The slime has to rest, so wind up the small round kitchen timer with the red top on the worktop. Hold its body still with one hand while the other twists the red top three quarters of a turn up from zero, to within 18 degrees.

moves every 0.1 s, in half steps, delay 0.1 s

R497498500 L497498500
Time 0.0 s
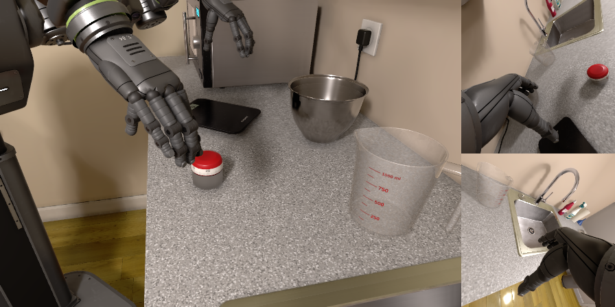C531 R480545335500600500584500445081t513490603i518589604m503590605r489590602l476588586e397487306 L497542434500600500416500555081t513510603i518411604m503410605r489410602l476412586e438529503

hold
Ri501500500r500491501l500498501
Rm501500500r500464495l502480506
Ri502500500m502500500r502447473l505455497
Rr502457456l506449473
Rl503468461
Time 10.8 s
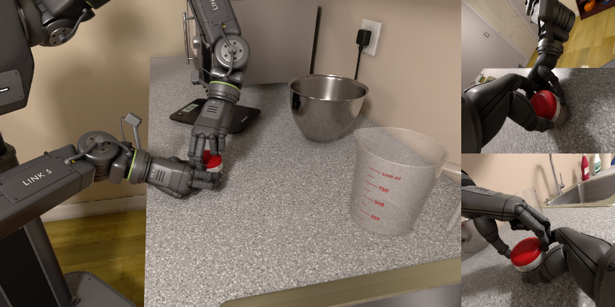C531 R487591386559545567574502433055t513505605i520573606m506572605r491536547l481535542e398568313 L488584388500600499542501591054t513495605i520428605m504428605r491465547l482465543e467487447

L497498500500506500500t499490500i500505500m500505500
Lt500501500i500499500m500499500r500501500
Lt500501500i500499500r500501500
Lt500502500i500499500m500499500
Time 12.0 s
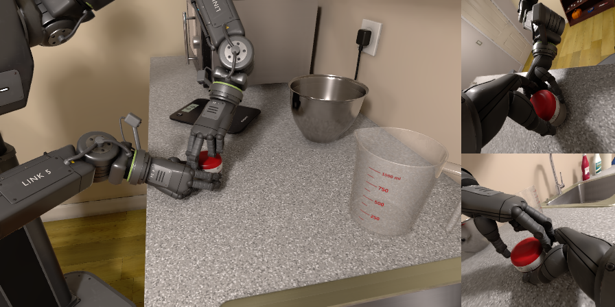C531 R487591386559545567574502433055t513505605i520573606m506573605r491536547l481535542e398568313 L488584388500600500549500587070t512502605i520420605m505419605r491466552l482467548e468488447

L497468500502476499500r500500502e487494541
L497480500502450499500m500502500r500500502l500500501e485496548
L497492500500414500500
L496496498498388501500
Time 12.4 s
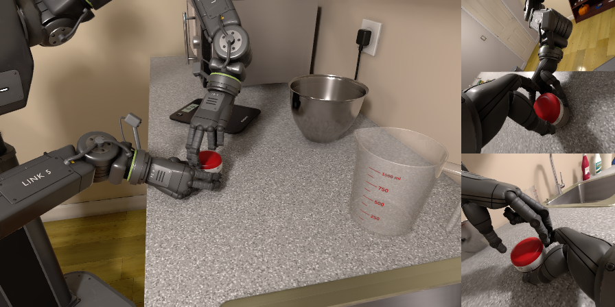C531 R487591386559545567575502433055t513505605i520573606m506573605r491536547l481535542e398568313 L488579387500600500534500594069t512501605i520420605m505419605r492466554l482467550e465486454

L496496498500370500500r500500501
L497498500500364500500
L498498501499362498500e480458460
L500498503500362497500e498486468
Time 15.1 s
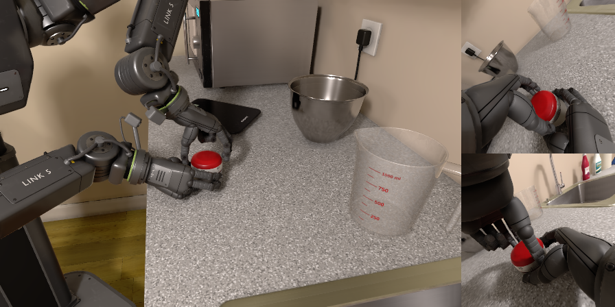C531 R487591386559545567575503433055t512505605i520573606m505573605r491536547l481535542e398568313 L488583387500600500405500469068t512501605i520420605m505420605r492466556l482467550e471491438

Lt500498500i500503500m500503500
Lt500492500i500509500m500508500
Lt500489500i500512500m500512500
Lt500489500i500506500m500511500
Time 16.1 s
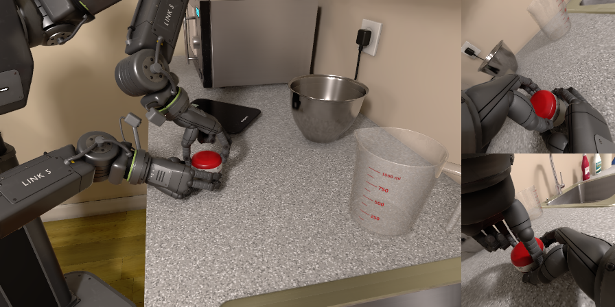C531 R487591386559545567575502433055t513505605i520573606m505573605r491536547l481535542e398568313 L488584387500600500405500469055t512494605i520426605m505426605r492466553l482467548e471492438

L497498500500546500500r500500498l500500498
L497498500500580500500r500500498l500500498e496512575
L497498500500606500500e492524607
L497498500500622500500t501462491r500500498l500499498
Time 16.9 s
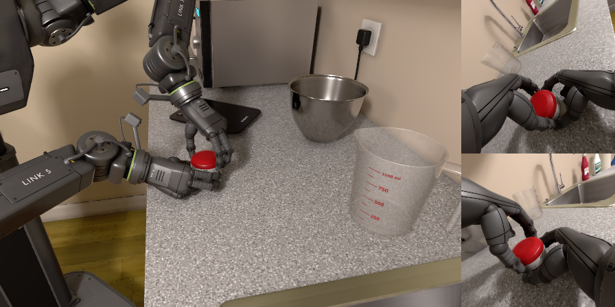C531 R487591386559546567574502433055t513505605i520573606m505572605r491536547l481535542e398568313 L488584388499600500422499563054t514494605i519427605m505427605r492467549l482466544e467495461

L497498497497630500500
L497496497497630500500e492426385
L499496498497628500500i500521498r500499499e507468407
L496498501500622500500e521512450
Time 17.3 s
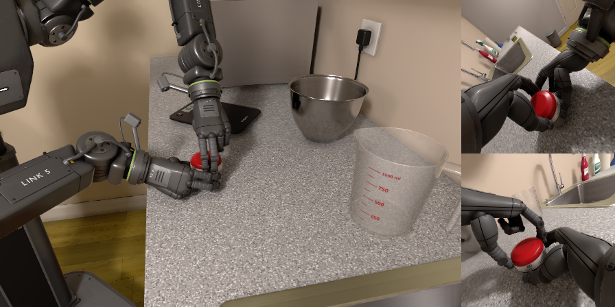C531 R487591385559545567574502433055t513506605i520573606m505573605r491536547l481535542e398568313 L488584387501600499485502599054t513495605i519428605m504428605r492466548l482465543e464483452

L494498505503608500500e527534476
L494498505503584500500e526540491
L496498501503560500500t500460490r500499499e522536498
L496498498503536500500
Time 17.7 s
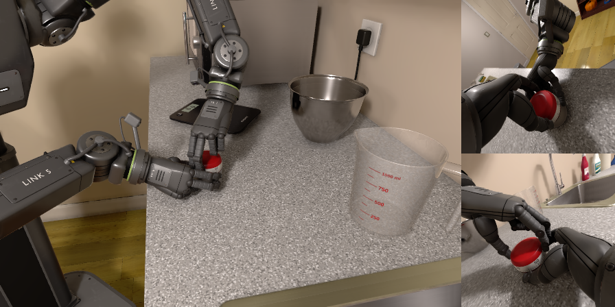C531 R487591386559545567574502433055t513505605i520573606m505572605r491536547l481535542e398568313 L488584388500600499542501591054t513495605i520428605m504428605r492465547l482465543e467486447

Lt500469495i499515499m501514498
L496498498500506500500t500489500i500505500m500505500
Lt501501500i500499500m499500500r500501501
Lt501501500i500499500m500499500
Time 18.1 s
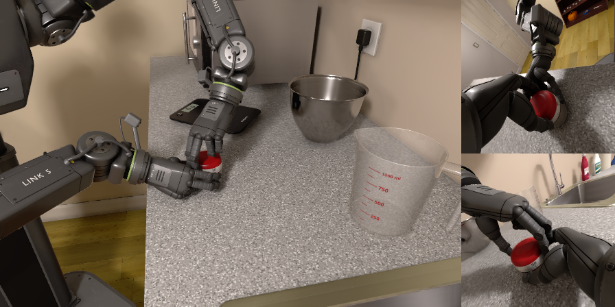C531 R487591386559545567574502433055t513505605i520573606m505572605r491536547l481535542e398568313 L488584387500600500552500585056t512496605i520427605m504427606r492464547l482465543e468488446

Lt500501500i500498500m500498500
Lt500501500i500498500m500498500
Lt500505500i500495500m500495500r500500501l500500501
Lt500506500i500493500m501493500r500500503l500501503
Lt500503500i500496500m501496500r500501503l500501502
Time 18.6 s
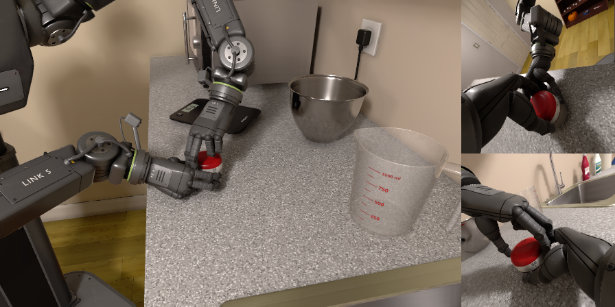C531 R487591386559545567574502433055t513505605i520573606m505572605r491536547l481535542e398568313 L488584387500600500552500585068t513502604i520421606m504422606r492465549l482465544e468489446

Li500499500r500501505l500502504
Lt500498500i500501500l500500503
Lr500500504
Ll501500502
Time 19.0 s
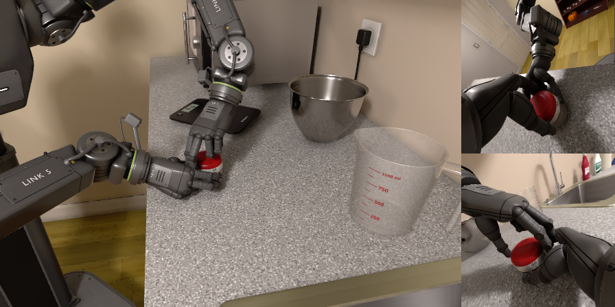C531 R487591386559545567575502433055t513505605i520573606m505572605r491536547l481535542e398568313 L488584387500600500552500585069t513502605i520420606m505420606r492466553l482467548e468489446

Ll501501502
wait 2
Rt500520498i499490500m500490499 L497486500
Rt501500500i500499500m500499500 L497474500t500503500i500497500m500497500e494494512
Rt500499500i500501500m500501500 L497460500t500504500i500496500m500496500e491490520
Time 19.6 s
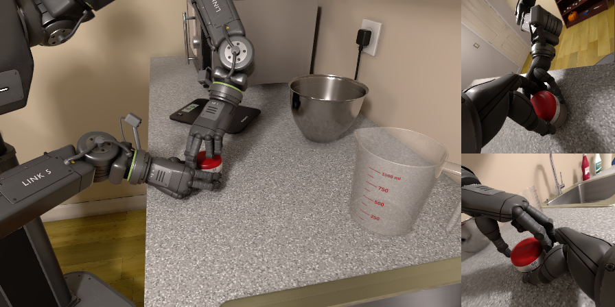C531 R487591386559545567575502433056t513505605i520573606m505573605r491536547l481535542e398568313 L488583387500600500552500585069t513501604i520420606m505420606r492466555l482467550e468488447

Rt500499500i500502500m500502500 L496452501e489490527
Rt500499500i500502500m500502500 L493444503t500501500e484486531
R496498498t500499500i500503500m500503500 L487440506e481486536
R490496490t500493499i500508500m500508500r500500501l500499503 L475440510e477486545
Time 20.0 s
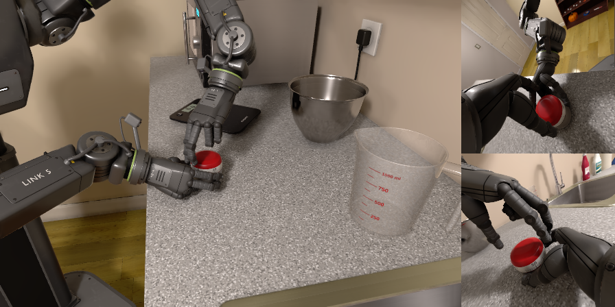C531 R487591386559545567575502433061t513502605i520575606m505575605r491536547l481535542e398568313 L488577388500600500552500585076t513505604i520416606m505416606r492466555l482467550e466486451

R481492480t500490499i500512499m500512500r500498505e492492478 L466442515e474486547
R468486464t500492500i500508499m500508500r500499504l501498505e481488461 L460448520e470482545
R457476453t500497500i500502500l500499502e472484446 L454454522
R450464445r501499503l501498503e466480440 L452464523
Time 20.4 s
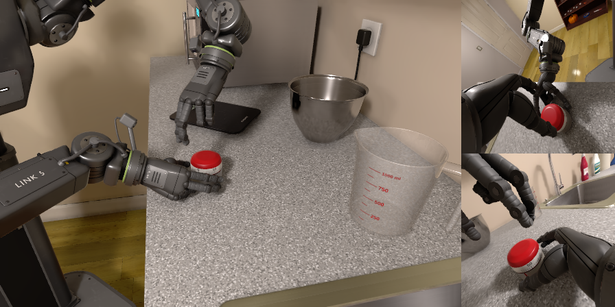C531 R485590383559545567574502433081t513493604i520586605m505585605r491534551l482534546e397567310 L484567390500600500552500585076t513505605i520416606m505416606r492466555l482467550e462483459

R450454445e465476438 L454472522
R458454452r500499503e472474446 L460480520
R468458464l500500501e479476458 L469486515
R480472478
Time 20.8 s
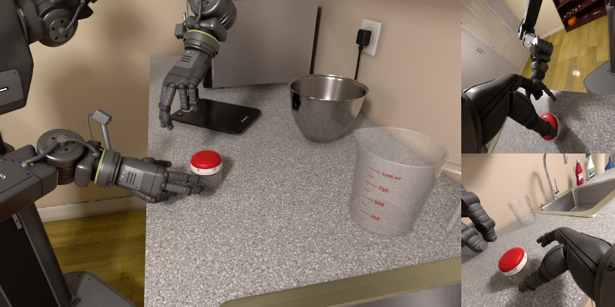C531 R477584375559545567574502433080t513493604i520586605m505586605r492533554l482532549e391564300 L476562394500600500552500586076t513505605i520416606m505416606r492466555l482467550e456480465

hold
Rl500501501
hold
hold
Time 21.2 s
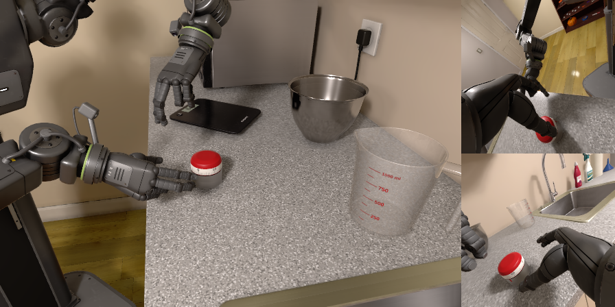C531 R475580372559545567574502433080t513493604i520586606m505586605r491533555l482532550e389562296 L475561395500600500552500585076t513505605i520416606m505416606r492466555l482467550e455479466

hold
hold
hold
hold
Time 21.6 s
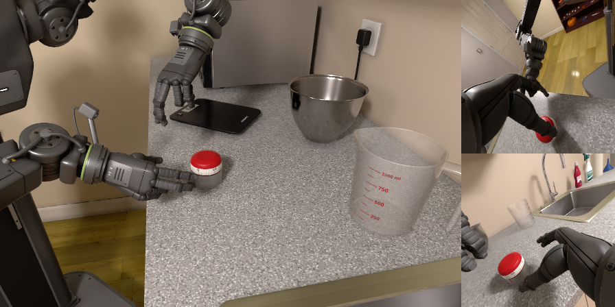C531 R475580372559545567575502433080t513493604i520586606m505586605r491533555l482533550e389562296 L475561395500600500552500585076t513505605i520416606m505416606r492466555l482467550e455479466

hold
hold
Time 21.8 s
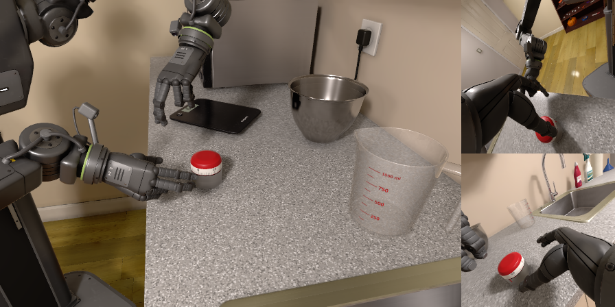C531 R475580372559545567575502433080t513493604i520586606m505586605r491533555l482533550e389562296 L475561395500600500552500585076t513505605i520416606m505416606r492466555l482467550e455479466

hold
hold
hold
hold
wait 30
done
